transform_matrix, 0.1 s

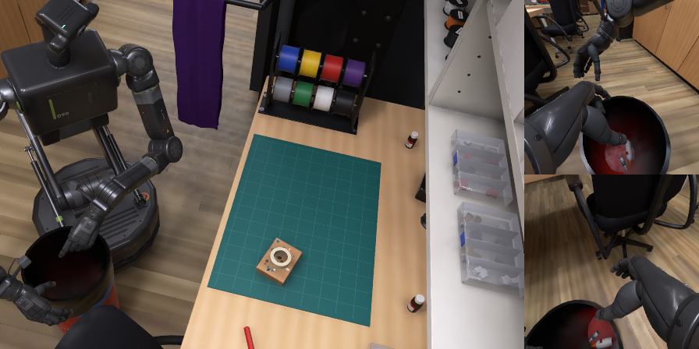R 554 -263 620, -21 59 -78, 97 7 -21, 85, tips 15 -3 125, 21 97 126, 4 97 125, -13 97 121, -28 97 106. L 392 -178 640, -34 -44 -83, -76 65 -4, 55, tips 14 1 125, 15 -94 125, 6 -43 74, -10 -40 66, -21 -39 59. Camera 1301 -210 2030, -47 41 -78, 54 83 11
right matrix: 0.069 0.975 -0.212 0.554 0.805 0.071 0.589 -0.263 0.590 -0.211 -0.780 0.620; gripper: 0.085; thumb: 0.015 -0.003 0.125; index: 0.021 0.097 0.126; middle: 0.004 0.097 0.125; ring: -0.013 0.097 0.121; little: -0.028 0.097 0.106
left matrix: -0.558 -0.756 -0.341 0.392 -0.614 0.653 -0.443 -0.178 0.558 -0.038 -0.829 0.640; gripper: 0.055; thumb: 0.014 0.001 0.125; index: 0.015 -0.094 0.125; middle: 0.006 -0.043 0.074; ring: -0.010 -0.040 0.066; little: -0.021 -0.039 0.059

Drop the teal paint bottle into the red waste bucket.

done
